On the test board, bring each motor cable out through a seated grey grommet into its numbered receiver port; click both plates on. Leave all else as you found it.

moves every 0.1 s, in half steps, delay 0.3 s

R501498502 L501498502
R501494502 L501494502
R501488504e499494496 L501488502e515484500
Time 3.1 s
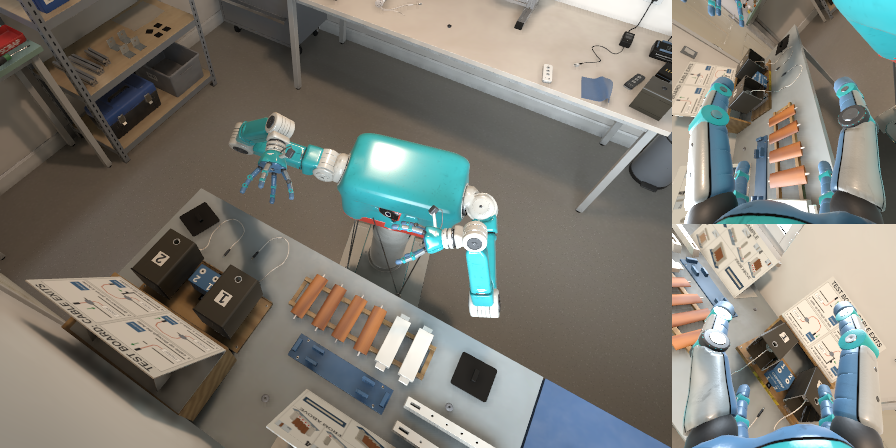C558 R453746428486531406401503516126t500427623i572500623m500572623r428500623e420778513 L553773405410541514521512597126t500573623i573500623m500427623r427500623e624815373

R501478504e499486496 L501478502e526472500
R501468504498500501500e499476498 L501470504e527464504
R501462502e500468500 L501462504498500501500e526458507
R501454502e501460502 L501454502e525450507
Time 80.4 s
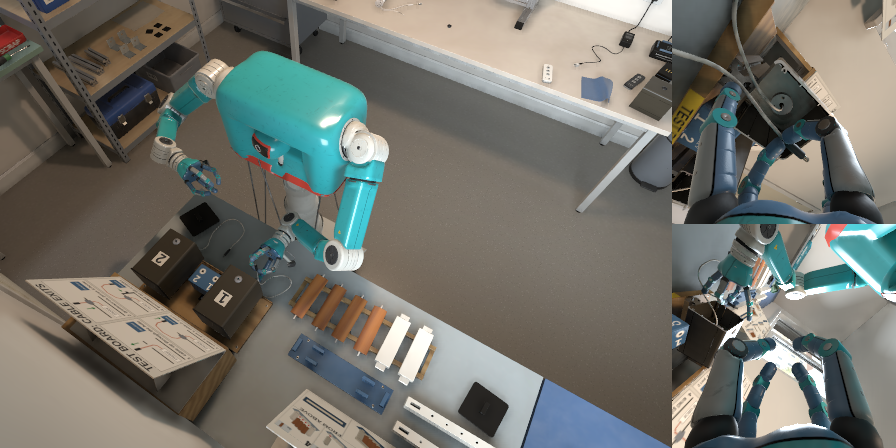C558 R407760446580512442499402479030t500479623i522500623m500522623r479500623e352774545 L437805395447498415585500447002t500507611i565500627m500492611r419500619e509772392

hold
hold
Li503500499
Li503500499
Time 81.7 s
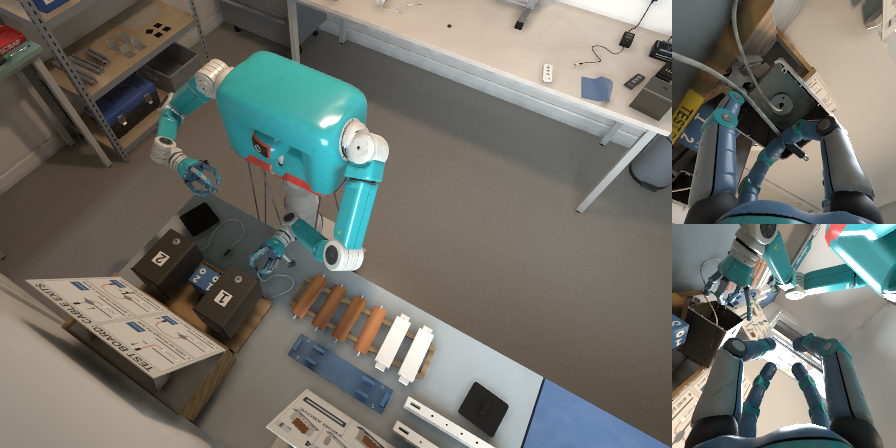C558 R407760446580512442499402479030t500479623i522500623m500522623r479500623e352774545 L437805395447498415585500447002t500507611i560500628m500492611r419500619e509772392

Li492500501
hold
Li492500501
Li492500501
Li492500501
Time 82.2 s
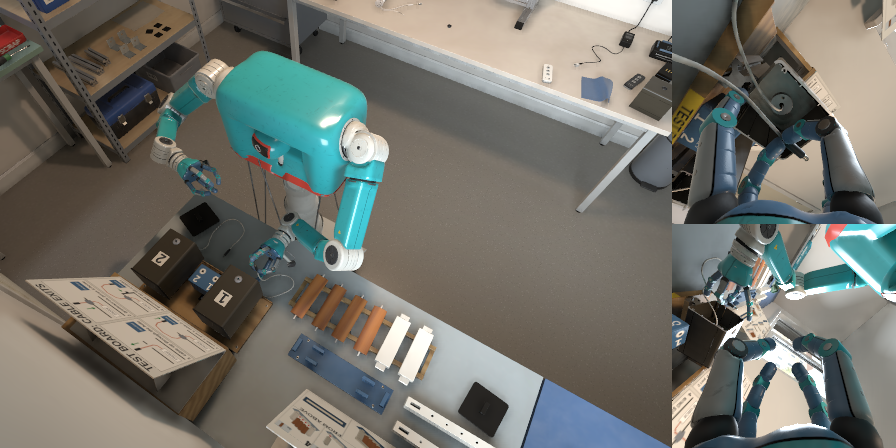C558 R407760446580512442499402479030t500479623i522500623m500522623r479500623e352774545 L437805395447498415585500447002t500507611i556500628m500492611r419500619e509772392

Li492500500
hold
hold
Li503500499
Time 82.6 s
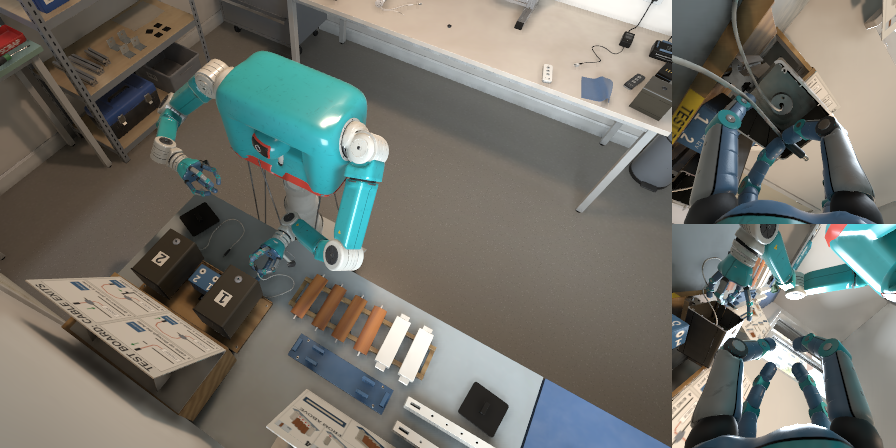C558 R407760446580512442499402479030t500479623i522500623m500522623r479500623e352774545 L437805395447498415585500447002t500507611i548500629m500492611r419500619e509772392

Li503500499
hold
Li503500499
Li503500499
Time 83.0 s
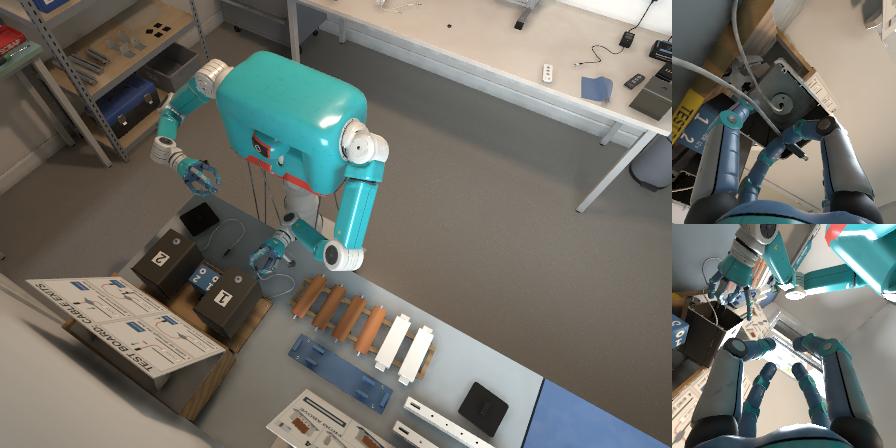C558 R407760446580512442499402479030t500479623i522500623m500522623r479500623e352774545 L437805395447498415585500447002t500507611i544500628m500492611r419500619e509772392

hold
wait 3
L487492484503500501500i505500497e507500497
L472486468505500502500e514500497
L469484461504500500500e516502498
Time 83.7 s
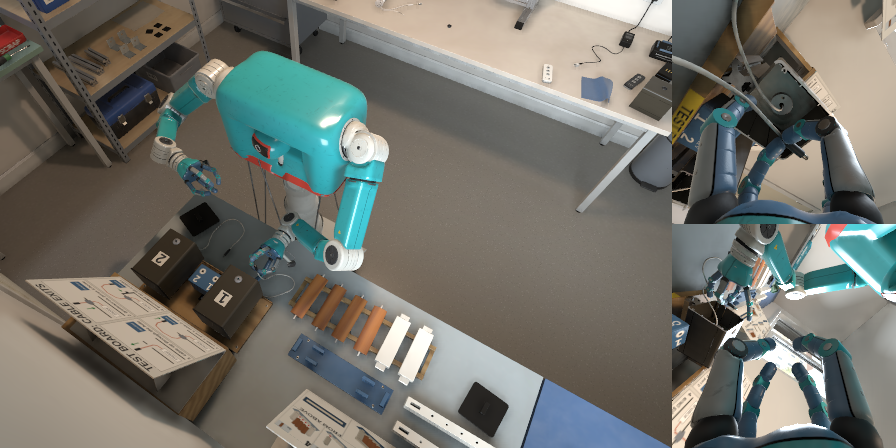C558 R407760446580512442499402479030t500479623i522500623m500522623r479500623e352774545 L437805395447498415585500447002t500507611i548500627m500492611r419500619e509772392

L472486464504500500500i501500498e514502498
L478492466e507498497
L480494471
L482494473
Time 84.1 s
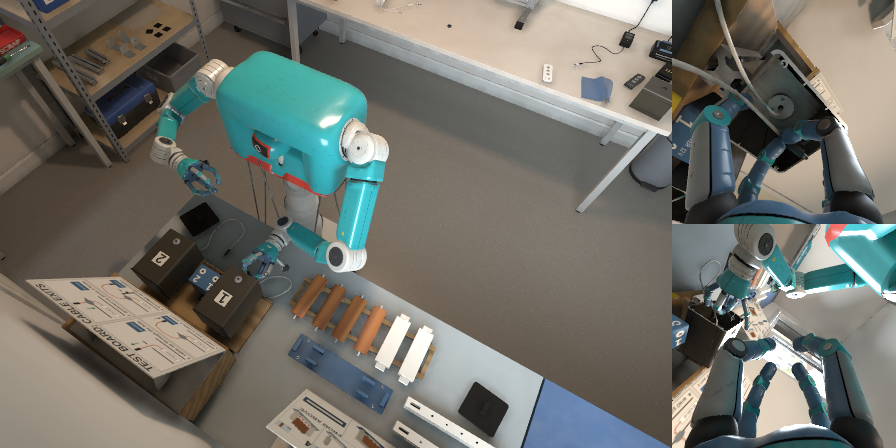C558 R407760446580512442499402479030t500479623i522500623m500522623r479500623e352774545 L432802388448500415585502448002t500507611i552500624m500492611r419500619e511772392

L485496474i503500500
L492492486i505500500
L499486496i506500499
L498480501i504500499
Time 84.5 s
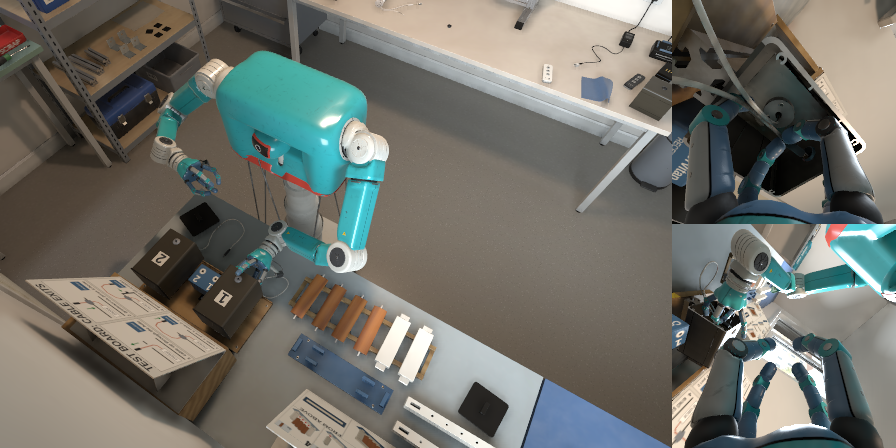C558 R407760446580512442499402479030t500479623i522500623m500522623r479500623e352774545 L427801382448501415585503448002t500507611i550500623m500492611r419500619e511771391

L497478499i499500500
L499478498496500501500
L503482501493500503500i497500500
L503482503491500504500i498500500
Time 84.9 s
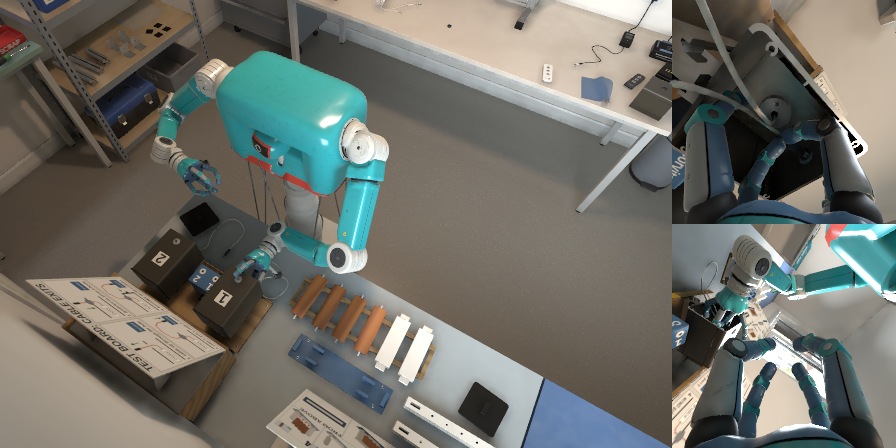C558 R407760446580512442499402479030t500479623i522500623m500522623r479500623e352774545 L427799381447501415585503447001t500507611i554500623m500493611r419500619e511770390

L503482503491500504500
L503482503493500503500
L503482503493500503500
L503480501493500503500
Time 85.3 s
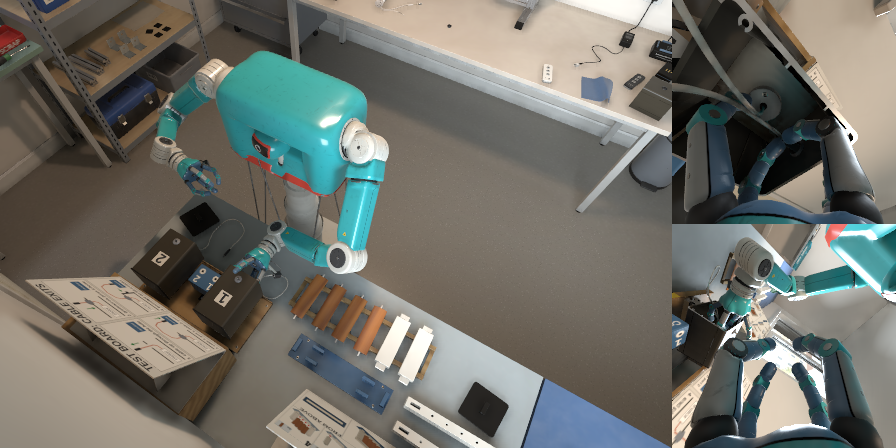C558 R407760446580512442499402479030t500479623i522500623m500522623r479500623e352774545 L427796381447495415585502447002t500507611i552500623m500492611r419500619e511769389

L502478499494500502500
hold
L499486498
hold
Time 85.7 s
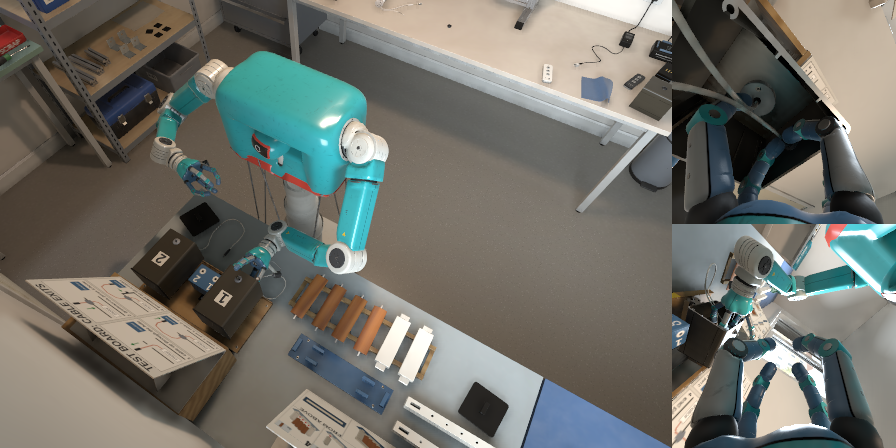C558 R407760446580512442499402479030t500479623i522500623m500522623r479500623e352774545 L428794381448491415585502447003t500507612i552500623m500492612r419500619e511769389

hold
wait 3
Lt500508498i545500484m500493498r488500492
Lt500509498i553500474m500492498
Lt500510498i543500478m500491498
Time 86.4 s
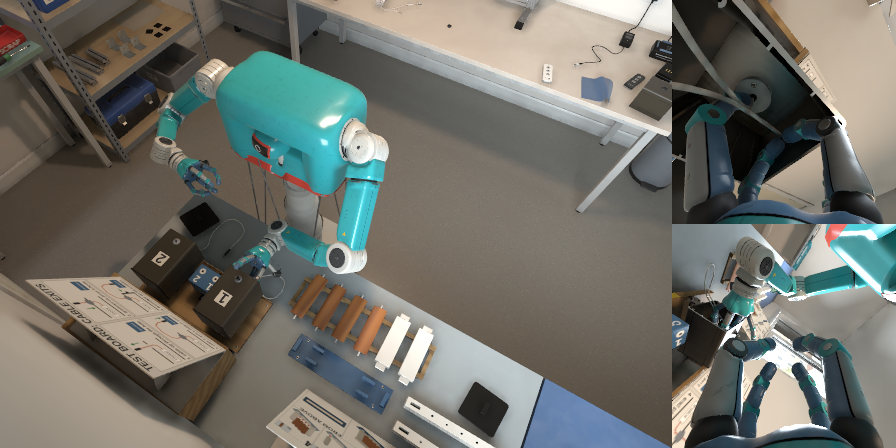C558 R407760446580512442499402479030t500479623i522500623m500522623r479500623e352774545 L428793382448490415585501448003t500508612i553500623m500491612r419500619e511769389

Lt500509501i513500490m500489501r494500496
Lt500509502i502500498m500489502r496500497
Lt500509503m500488504r497500498
L503498497498500501500t500509505m500487506r497500498
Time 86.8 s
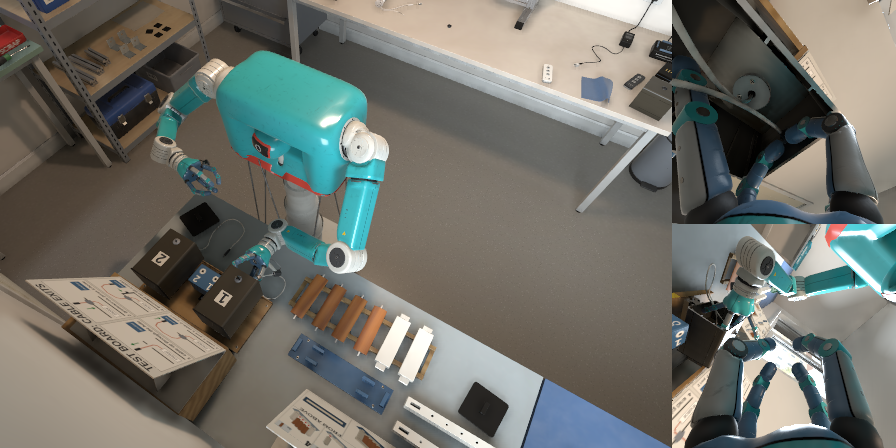C558 R407760446580512442499402479030t500479623i522500623m500522623r479500623e352774545 L428792382448489415585501447008t500512608i596500609m500491607r409500612e511769389

L509502507494500502500t500507504m500490505e510516509
L515504520t500500502i499500501m500499502r501500501e521528520
L522504532501500497500t500493497i496500504m500509496r504500503e529532525
L528500543511500491500t500487493i495500504m500518489r505500504e538530524
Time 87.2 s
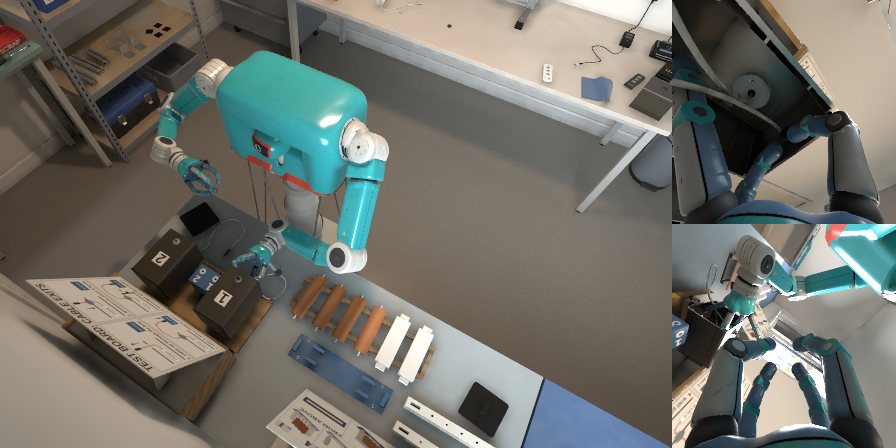C558 R407760446580512442499402479030t500479623i522500623m500522623r479500623e352774545 L428792383448488416585501447015t500515609i596500609m500487608r404500609e511769389

L528494547522500485500t500488492i495500504m500517488r506500505e541530522
L527488545526500483500t500504504i504500496m500494505r498500498e538528524
L526486543527500482500t500508506m500489508e535528529
L524488538524500486500e529526529
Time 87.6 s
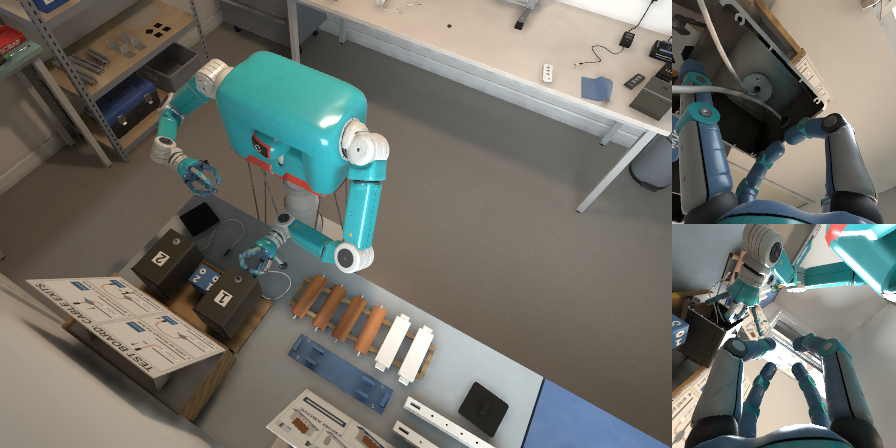C558 R407760446580512442499402479030t500479623i522500623m500522623r479500623e352774545 L433793390448494415585500447001t500508606i591500613m500494604r410500614e517775394

L517490532519500488500e519520525
L510494520512500493500i501500499e509514518
hold
hold
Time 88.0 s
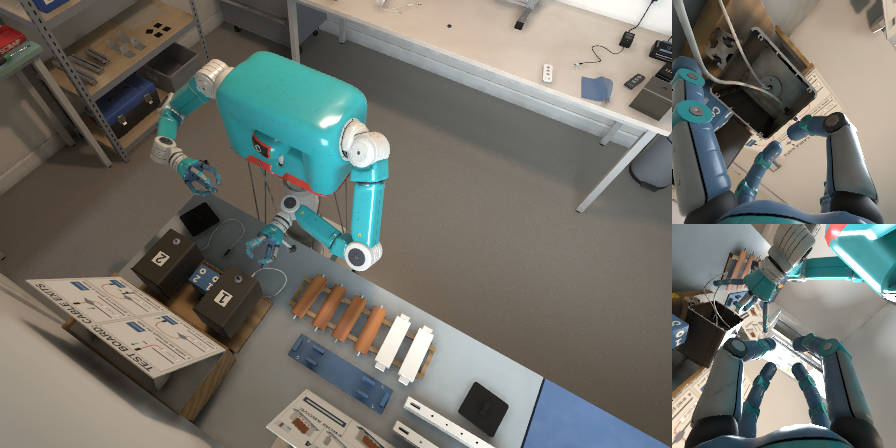C558 R407760446580512442499402479030t500479623i522500623m500522623r479500623e352774545 L438791398448516416585500447014t500514611i595500609m500487610r410500614e524781399

hold
hold
hold
hold
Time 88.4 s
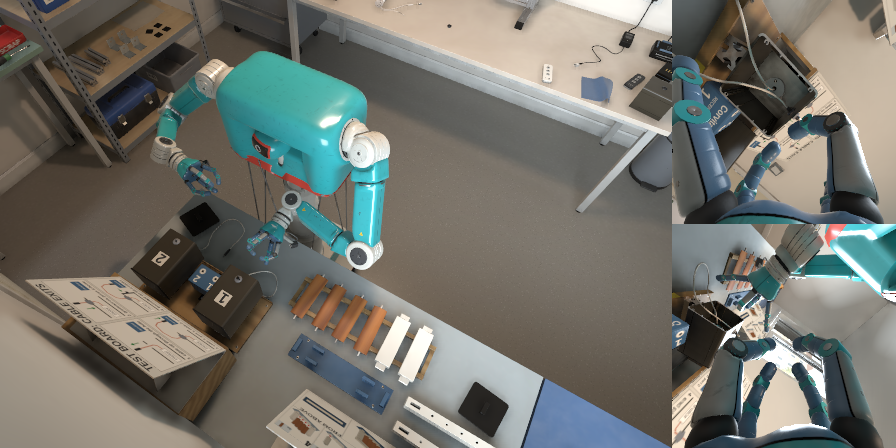C558 R407760446580512442499402479030t500479623i522500623m500522623r479500623e352774545 L439791400448520417585500447016t500515611i596500608m500485611r410500614e526782401

hold
hold
Lt500506505i498500502m500494505r498500498
Lt500520512i491500508m500478513r504500503
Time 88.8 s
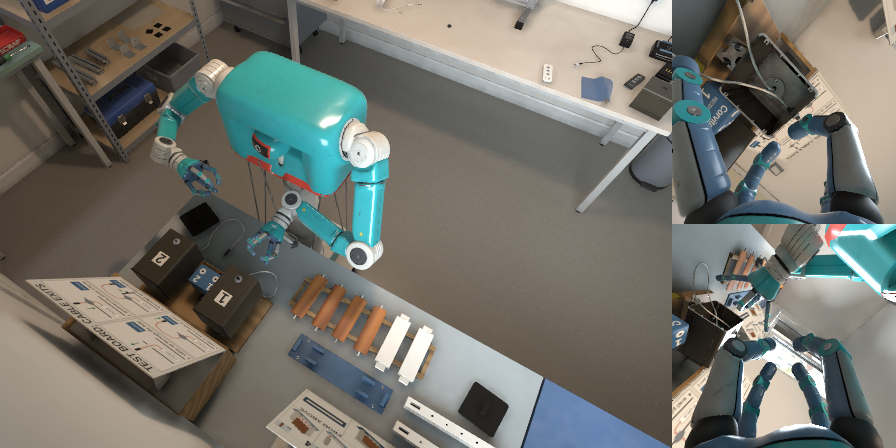C558 R407760446580512442499402479030t500479623i522500623m500522623r479500623e352774545 L439791400448520417585500447016t500515611i596500608m500485611r410500614e525782401

Lt500541514i482500512m500461514r512500507
Lt500549508i479500513m500453509r515500508
Lt500536501i483500509m500459501r512500506
Lt500522497m500475497r506500502
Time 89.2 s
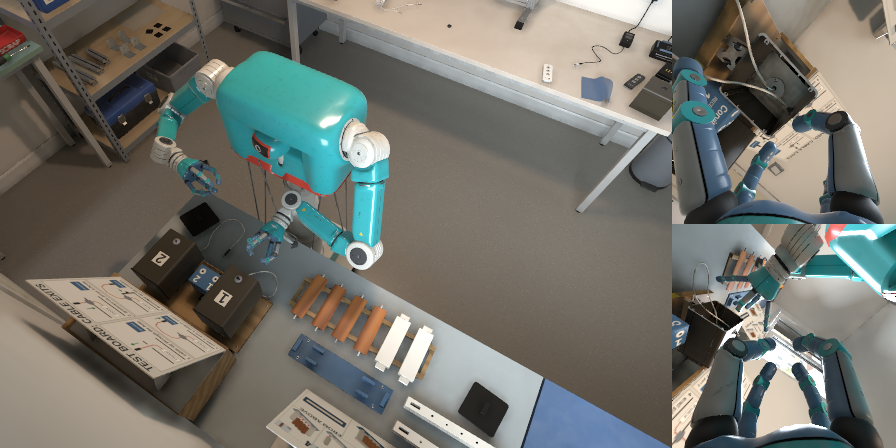C558 R407760446580512442499402479030t500479623i522500623m500522623r479500623e352774545 L439791400448520417585500447038t500526620i593500612m500475619r413500616e525782401

Lr500500499
Lr498500498
L500496500t500497499i496500500m500502499r500500497
L499490496507500495500t500488500i488500500m500511500r508500497
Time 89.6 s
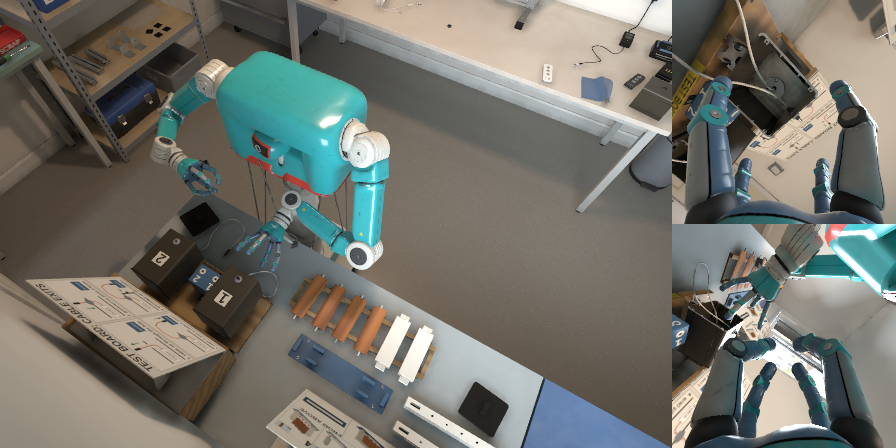C558 R407760446580512442499402479030t500479623i522500623m500522623r479500623e352774545 L439791400448520417585500447126t500570624i574500623m500430624r430500626e525782401

L497484493515500490500i488500500m500511500
L496478489524498486500t500489500i489500500m500511500
L494474485528498484500t500493500i489500500m500510500r508500499
L494472485529500482500t500494500i488500500m500510500r510500500
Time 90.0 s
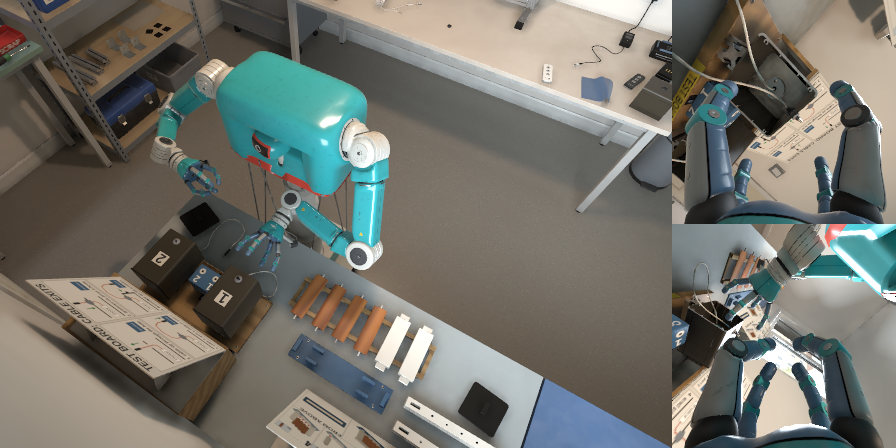C558 R407760446580512442499402479030t500479623i522500623m500522623r479500623e352774545 L439790399449524418585500447117t500565624i566500623m500435624r437500625e525782401

L492472486531500481500t500495500i488500500m500511500r511500500
L491474484531500481500t500495500i488500500m500511500r511500500
L491474484531500481500t500494500i488500500m500511500r511500500
L491474482531500481500t500493500i488500500m500511500r511500500
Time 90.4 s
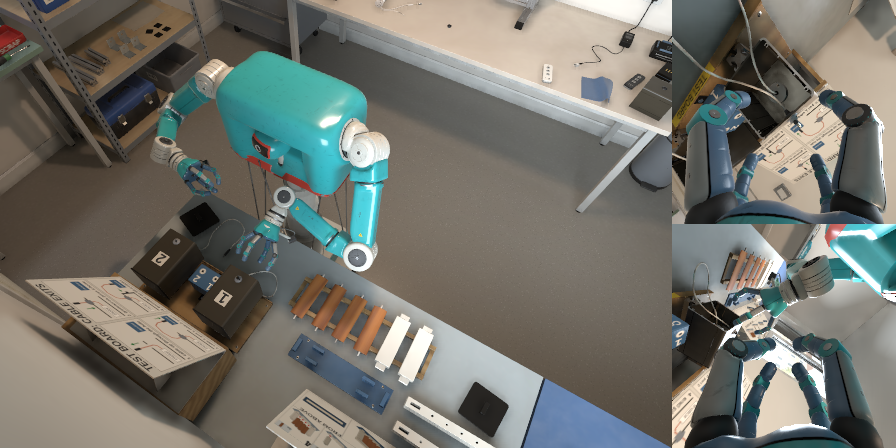C558 R407760446580512442499402479030t500479623i522500623m500522623r479500623e352774545 L438785396454547425585500448096t500556624i552500623m500447624r446500624e522780399

L490478480531500481500t500492500i488500500m500512500r512500500
L488480481531500481500t500491500i488500500m500512500r512500500e463476483
L488480481531500481500t500491500i488500500m500513500r512500500e469442450
L489478478531500481500t500489500i487500500m500513500r513500500e473430444
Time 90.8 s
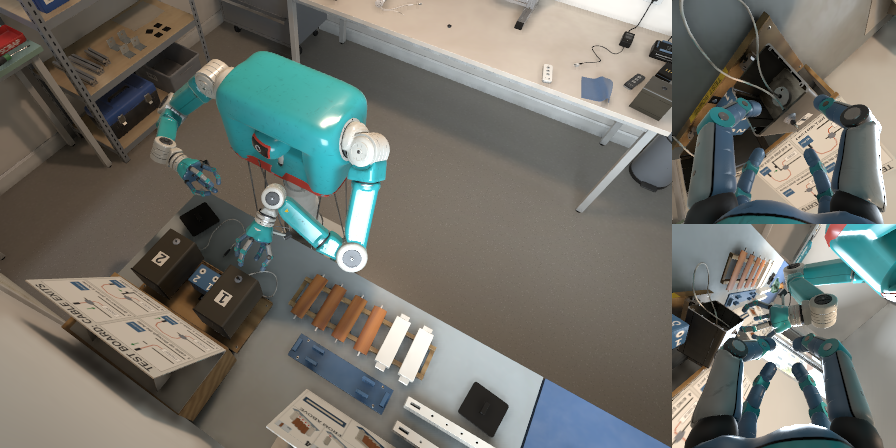C558 R407760446580512442499402479030t500479623i522500623m500522623r479500623e352774545 L436781393462569439585500448076t500548624i539500623m500459624r458500624e515778397

L490480476531498481500t500488499i488500499m500513499r513500499e476438456
L487482479531500481500t500487499i494500499m500507499r509500499e477448468
L487480477531500481500t500487500i495500500m500506500r506500500e476452473
L487480477532500483500t500488500m500504500r504500500e477454479
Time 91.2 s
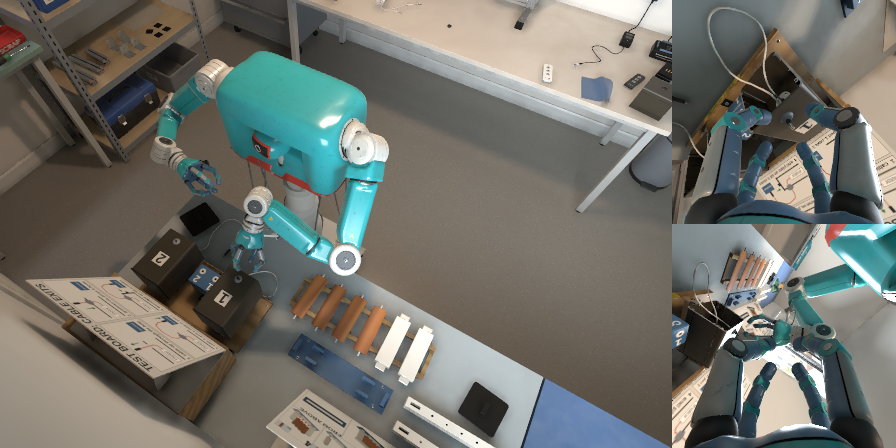C558 R407760446580512442499402479030t500479623i522500623m500522623r479500623e352774545 L433778389473586457585500448051t500537624i525500624m500473624r472500624e508768389

L488482477532500483500t500496498i492500497m500509497r508500497e475456482
L487484477529500482500t500497500i499500500m500502500r502500500e474456484
L487486479527500482500t500495498i493500497m500507497r507500497e473458487
L489486483524500486500t500487496i485500493m500515493r514500493e477464492
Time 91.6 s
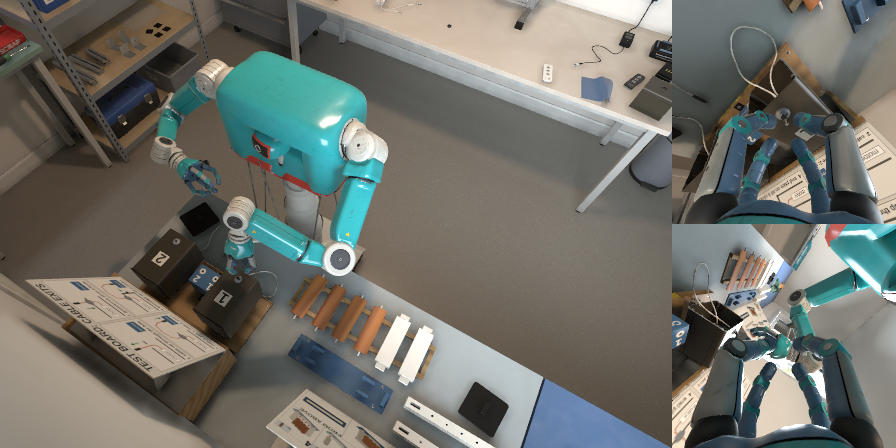C558 R407760446580512442499402479030t500479623i522500623m500522623r479500623e352774545 L431774384486597479585500448028t500522623i520500623m500480623r480500623e503757383

L493488488518500491500t500499500i500500501m500500499r501500500e483474496
L497492493509500494500t500502502i506500503m500494503r494500503e490484497
hold
L500498500500500500500
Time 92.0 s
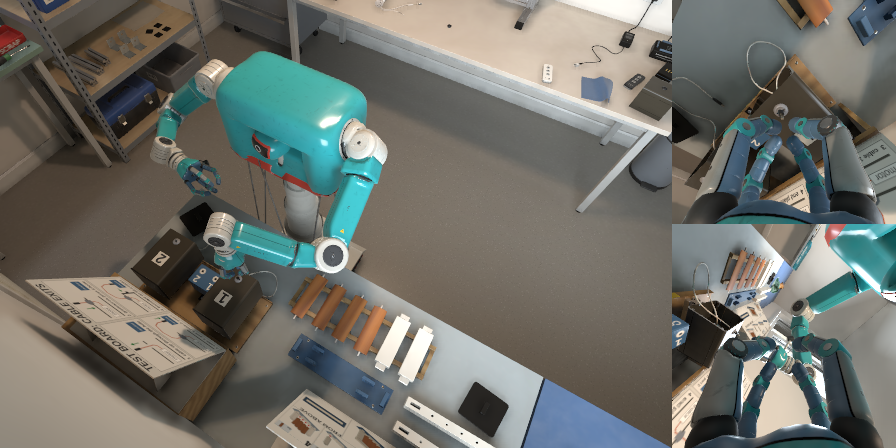C558 R407760446580512442499402479030t500479623i522500623m500522623r479500623e352774545 L428772380498600498585500448010t500514620i509500619m500491619r490500619e497748380

Lm500497501r498500501
L501500502t500499500i499500500m500501500
L500514506t500495498i494500497m500506497r506500497e506502498
L499532509t500498500i499500500m500501500r502500500e511500496
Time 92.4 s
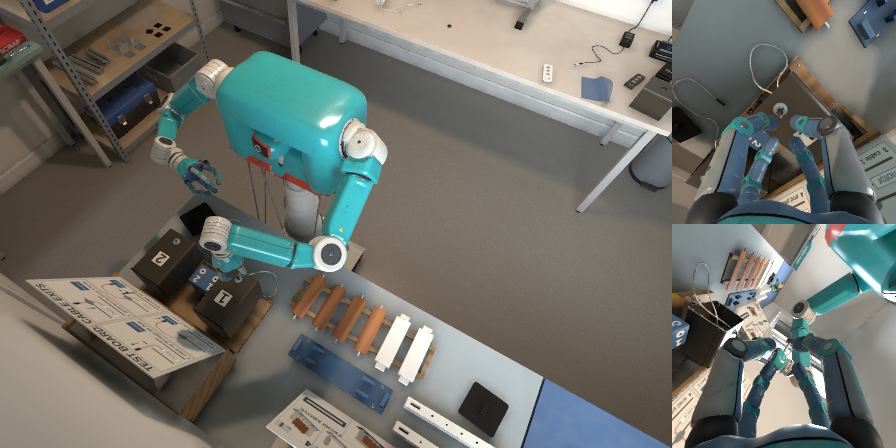C558 R407760446580512442499402479030t500479623i522500623m500522623r479500623e352774545 L428772380500600500585500448023t500518623i518500623m500482623r482500623e496746380

L499540507e513498495
L500536504m500498501e513496495
L501530504e510496494
L501526502e509498496
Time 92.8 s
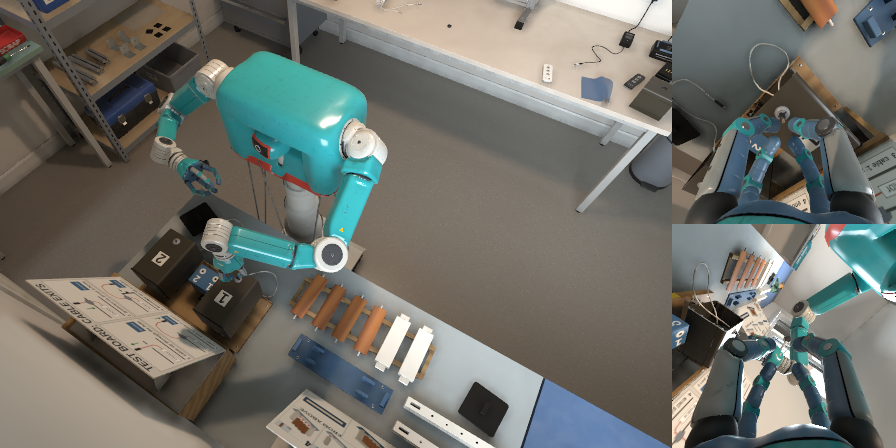C558 R407760446580512442499402479030t500479623i522500623m500522623r479500623e352774545 L428776381500600500585500447018t500516623i515500622m500485622r484500622e497746379

L501522502e506498498
L501516502e506498498
L501508502e503496497
Le502500499
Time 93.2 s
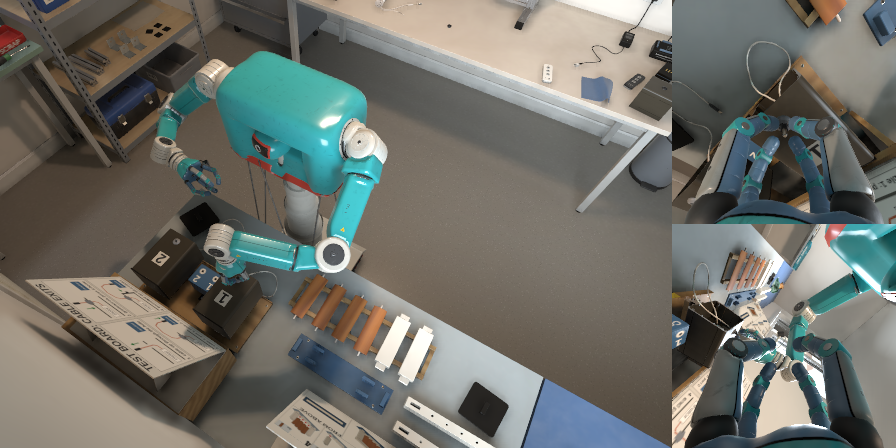C558 R407760446580512442499402479030t500479623i522500623m500522623r479500623e352774545 L428783381500600500585500447020t500516623i517500623m500483623r483500623e499745378

L502498499
hold
hold
hold
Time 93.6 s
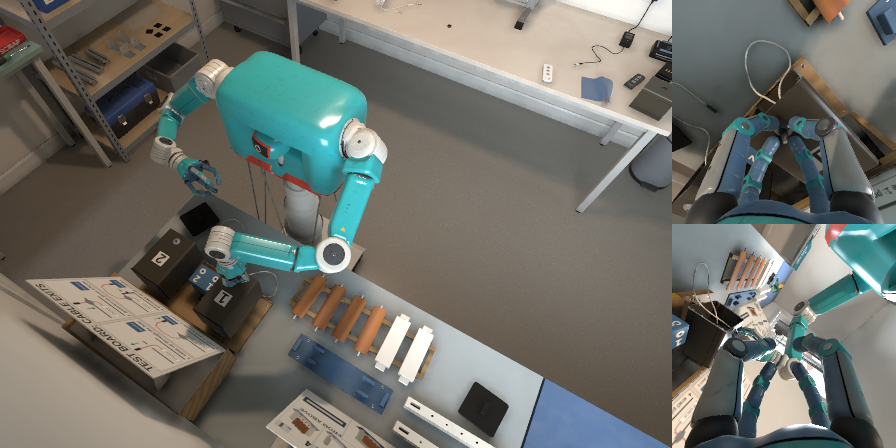C558 R407760446580512442499402479030t500479623i522500623m500522623r479500623e352774545 L428785381500600500585500447020t500516623i517500623m500483623r483500623e500745378

Lt500494500i495500500m500505500r505500500
Le500490496
Lt500494500i495500500m500505500r506500500
Lt500494500i494500500m500505500r506500500
Lt500494500i494500500m500505500r506500500
Lt500500499i494500500m500500499r506500500
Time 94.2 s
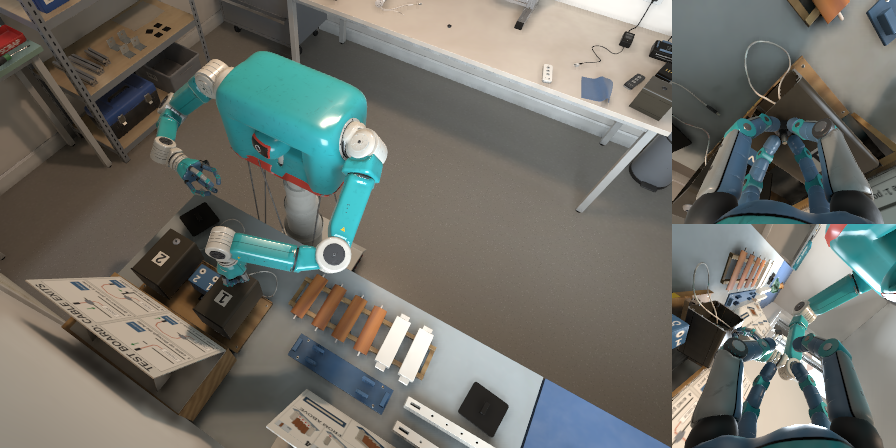C558 R407760446580512442499402479030t500479623i522500623m500522623r479500623e352774545 L428786381500600500585500447013t500513624i514500623m500486623r486500624e500744378

Lm500500499r501500499
Lt500487492i483500489m500519489r518500489
Lt500475484i470500474m500532476r532500474
Lt500476484i468500472m500533475r533500472
